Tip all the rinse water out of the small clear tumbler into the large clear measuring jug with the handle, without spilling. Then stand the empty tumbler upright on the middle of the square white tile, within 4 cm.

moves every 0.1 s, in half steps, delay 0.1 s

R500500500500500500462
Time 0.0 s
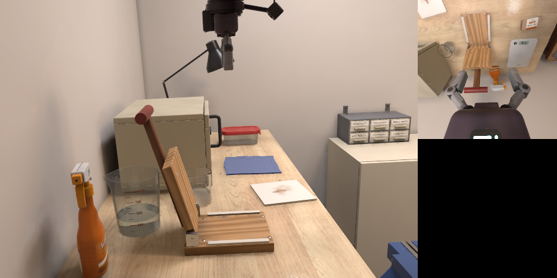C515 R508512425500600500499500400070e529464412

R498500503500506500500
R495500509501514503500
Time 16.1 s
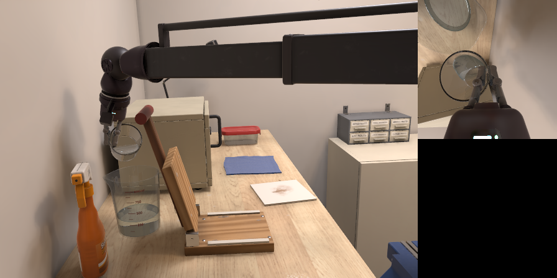C515 R438554467474593527404477486006e472508440

R503480488528500508500
R504478486528500508500
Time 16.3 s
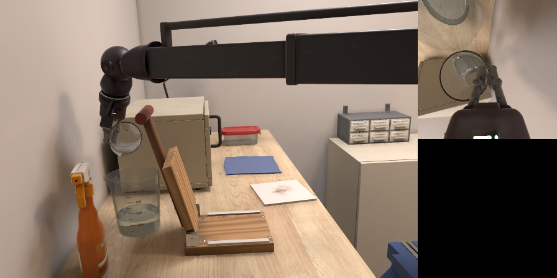C515 R438552465472589536404476484006e474508435

R507476485528500508500
R505472484531500507500
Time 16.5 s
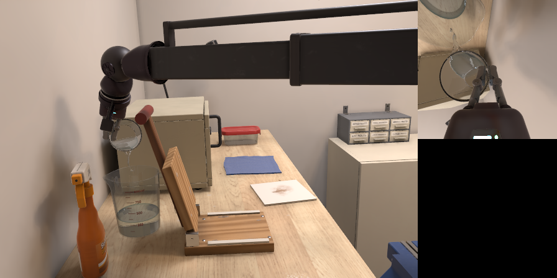C515 R438550464470585543405475482006e475508432

R503470483531500507500
R505468484528500508500
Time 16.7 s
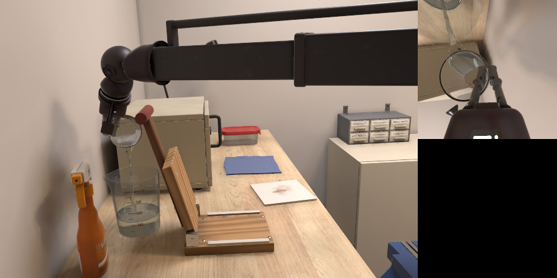C515 R439546462467577554406475479006e477508424

R504466486528500508500
R504464486528500508500
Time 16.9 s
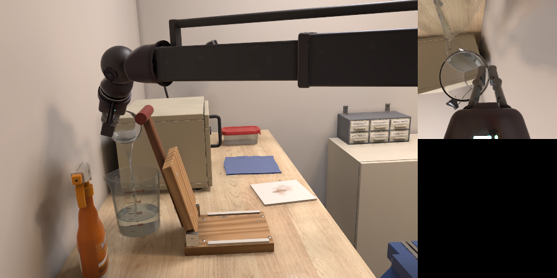C515 R439544461465572560406474477006e478508421

R503464488528500508500
R504464490526500507500
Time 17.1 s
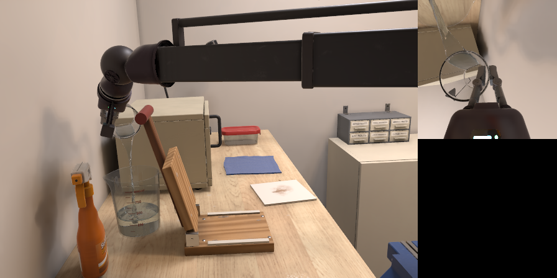C515 R440539459463563568407474473006e480508415

R503472492520500505500
R501482494514500504500
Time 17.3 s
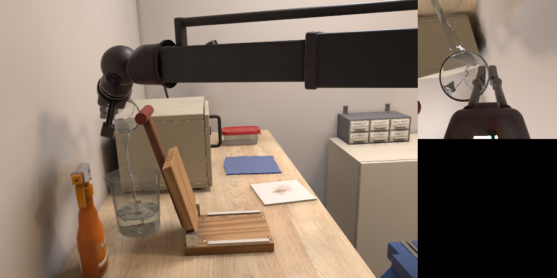C515 R440536458462557573408474471006e481508412

R502490497
hold
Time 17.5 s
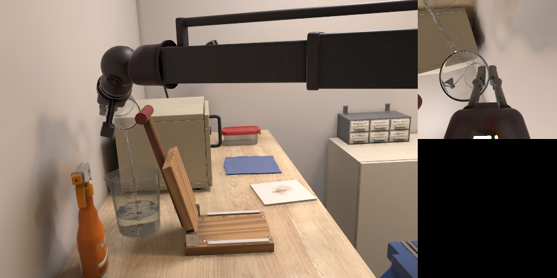C515 R440535458461554575408474471006e482509411

hold
hold
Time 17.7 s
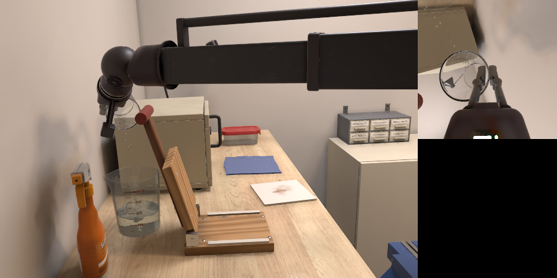C515 R440535458461554575408474471006e482509411

hold
R500496500503500499500
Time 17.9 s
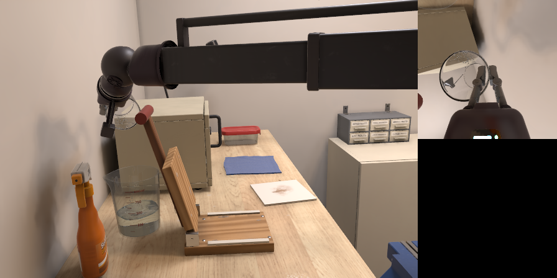C515 R440535458461554575408474471006e482509411

hold
hold
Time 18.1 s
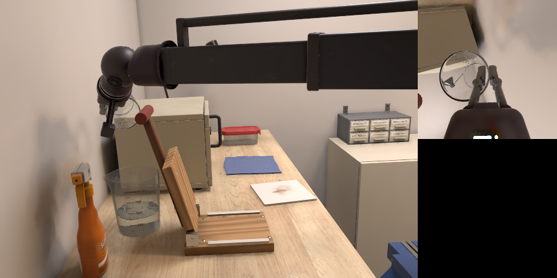C515 R440535458461553575408475470006e482509411

hold
hold
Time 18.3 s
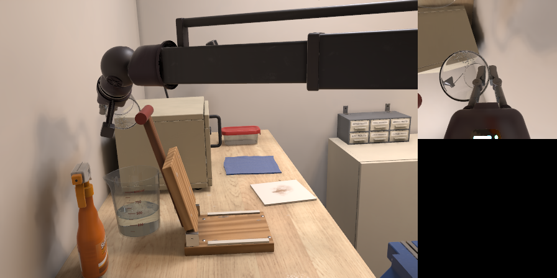C515 R440535458461553575408475471006e482509411

hold
hold
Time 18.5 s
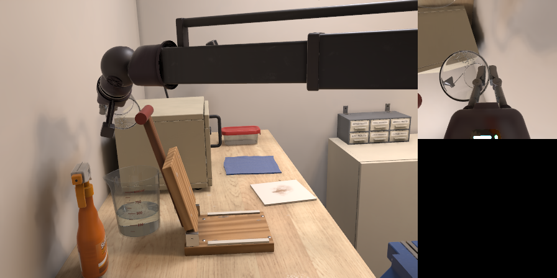C515 R440535458461553575408475470006e482509411

hold
hold
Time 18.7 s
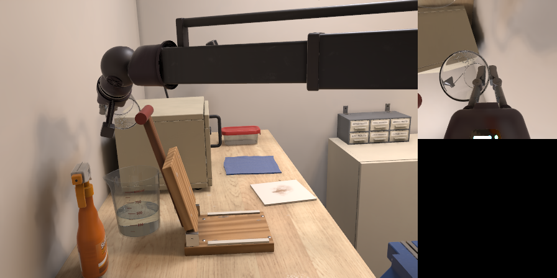C515 R440535458461553575408475471006e482509411

hold
hold
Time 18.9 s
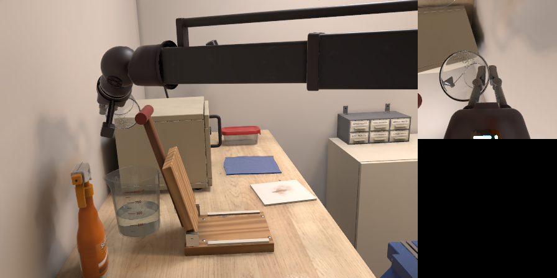C515 R440535458461553575408475471006e482509411

hold
hold
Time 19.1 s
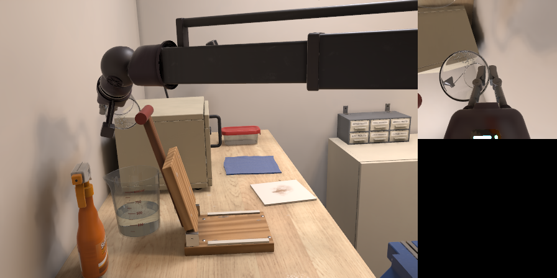C515 R440535458461553575408475471006e482509411

R501506503497500498500
R500514504490500496500
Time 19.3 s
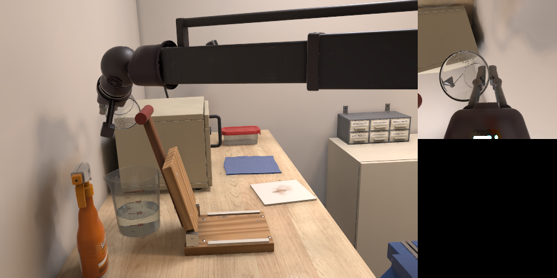C515 R440535458461554575408475471006e482509411

R499526509480500495500
R498538511472500492500
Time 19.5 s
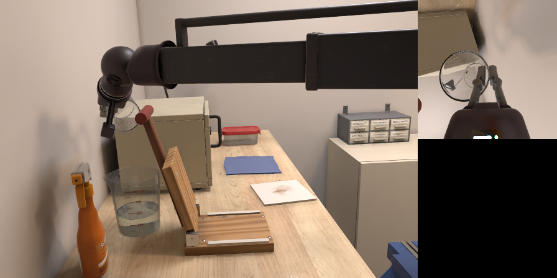C515 R440537459462558572408474472006e481509412

R496540514469500490500
R497540517467500489500
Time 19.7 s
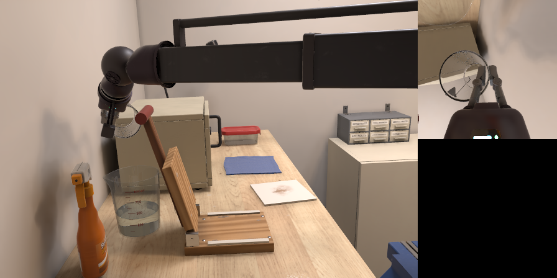C515 R439543461465570562406474476006e479509419

R498538518466500491500
R498534518466502491500
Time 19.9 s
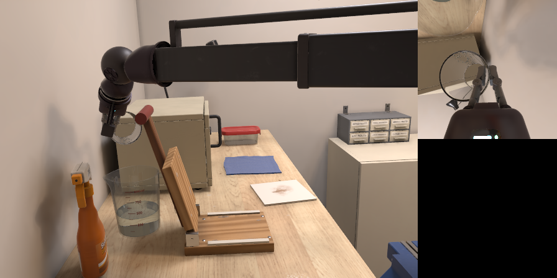C515 R439547463467579552406474479006e477509425

R500530519466502491500
R503528521464504490500
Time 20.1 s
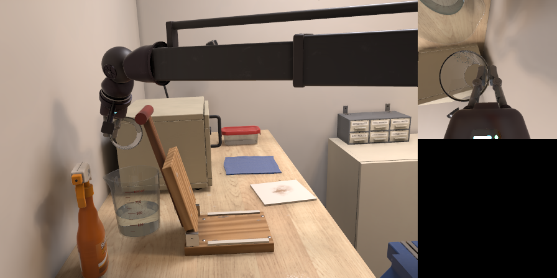C515 R439551465470586541405475484006e475509432

R506524525466504491500
R506518528466504491500
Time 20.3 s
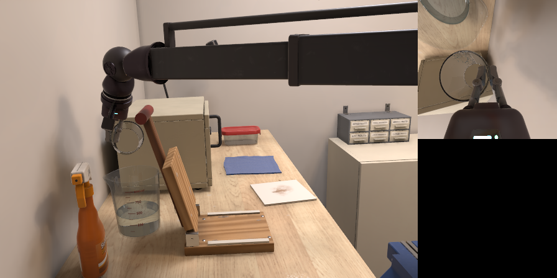C515 R439553467473591532404476488006e474509436

R511514528466506491500
R515512528466508491500
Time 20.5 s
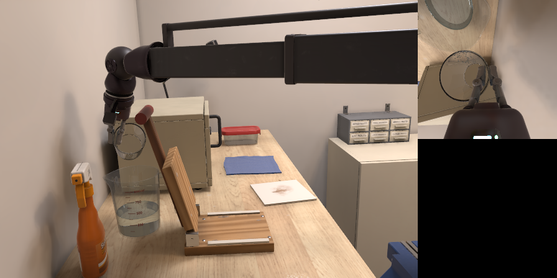C515 R440555470477596517403478494006e473508448

R520508529466508493500
R525504532466508493500
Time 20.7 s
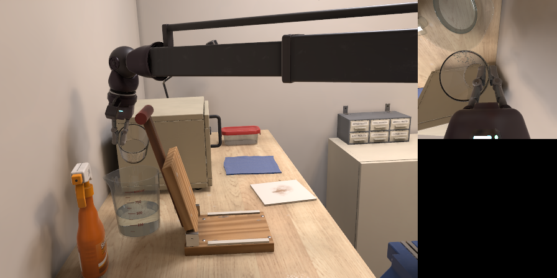C515 R442556474480598505402480500006e473508457

R532500532466510493500
R539496531468512494500
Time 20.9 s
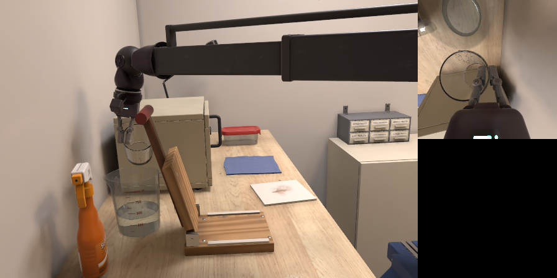C515 R446556477482598493402483506006e475508465

R548492529467512496500
R557488530467512496500
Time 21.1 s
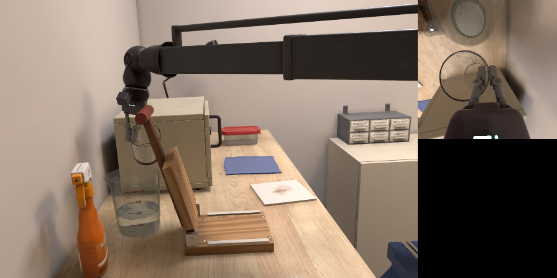C515 R449556479483597484402485511006e476508469

R569486529467514496500
R579482528468514499500
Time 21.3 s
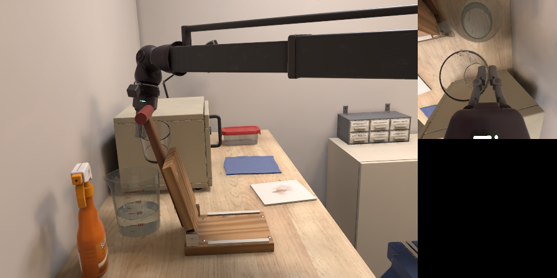C515 R456555483483595473402488517006e482508477

R590480525469516500500
R598480521472516499500
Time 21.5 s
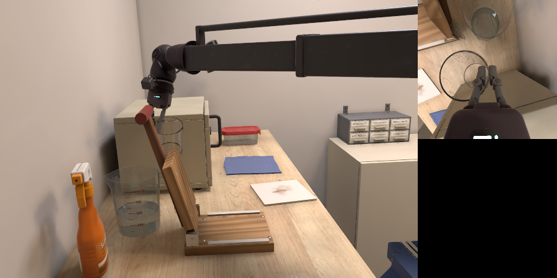C515 R468552486480590460404491526006e495508488

R602480518475514499500
R600480517478514501500
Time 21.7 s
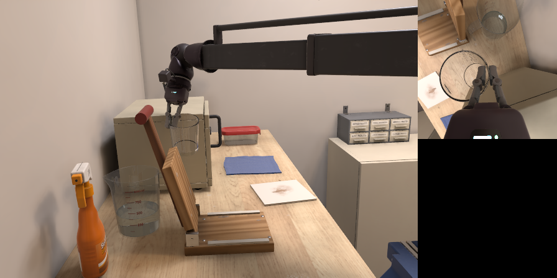C515 R479550488478585453406493532006e507508493

R601482515483514501500
R602484514483514501500
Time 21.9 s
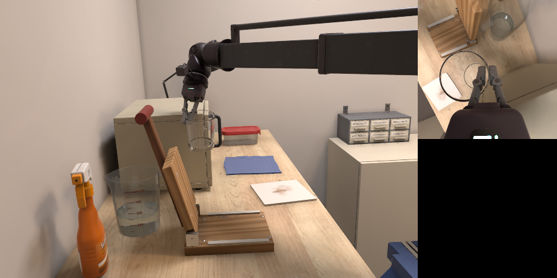C515 R490548490474582448408495538006e519508496

R600484513485514502500
R601486515487514502500
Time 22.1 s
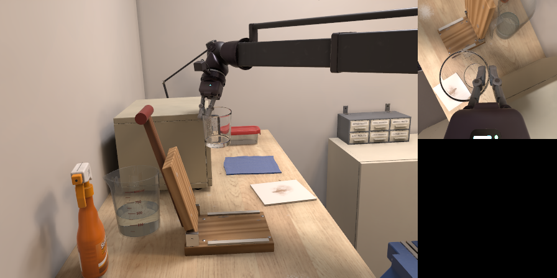C515 R501547491471578445410497543006e531508498

R601486515490516501500
R600488517490516501500
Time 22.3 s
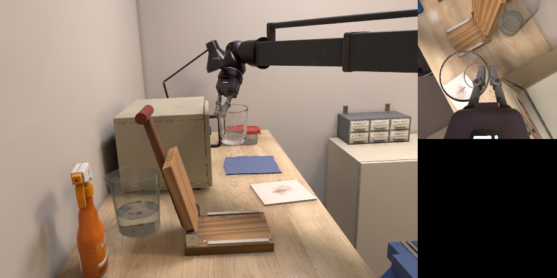C515 R512545493467576444413498549006e543508500

R600490522490516501500
R596492527492516502500
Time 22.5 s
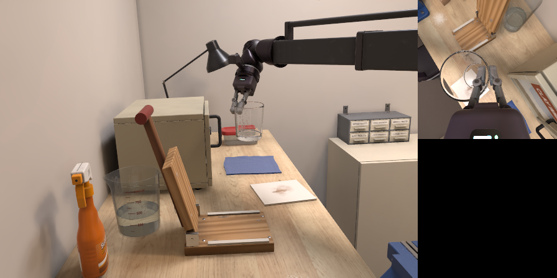C515 R523544495463573443416499554006e555508501

R590494530494516501500
R580496531496516502500
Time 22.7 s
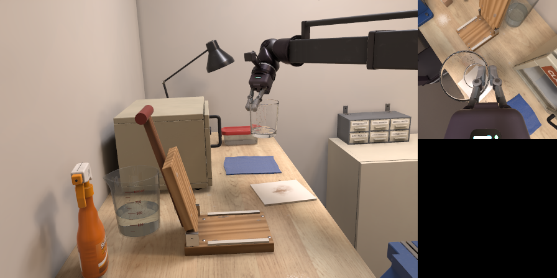C515 R533543498458572444419500559006e566508503

R557498526497512501500
R533500518498508499500
